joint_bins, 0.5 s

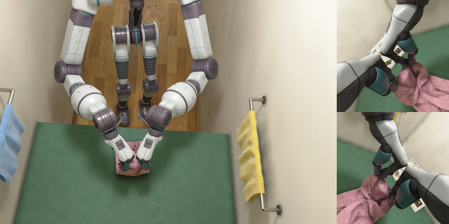R joints 29 25 -16 104 26 -67 -4, 735 -204 966, 26 -5 -97, 89 41 21, 0, tips 19 46 153, 27 62 154, 6 63 154. L joints 48 13 -49 92 20 -64 14, 751 -112 968, 26 0 -97, -78 59 -21, 0, tips 20 -46 154, 30 -61 155, 5 -60 154. Torso joints 568. Base. Camera 1182 -267 2385, -42 20 -88, 24 97 11

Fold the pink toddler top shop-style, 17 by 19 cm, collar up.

91 132 133 161 106 157 134 0 128 128 128 128 128 128 128 128 128 99 140 125 165 88 141 143 0 128 128 128 128 128 128 128 128 128 128 128 128 128
